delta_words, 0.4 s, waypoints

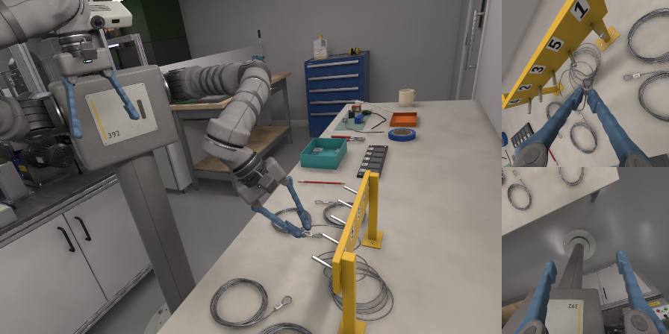R -367 130 657, 0 100 0, -66 0 -75, 124. L 48 387 507, 50 86 -8, -86 48 -19, 9. Camera 533, -6 41 91, 99 16 0

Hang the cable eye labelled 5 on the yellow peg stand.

R right 0 L up 8 near 13 tipnear 13 ccw 19 tipright 1 close 5
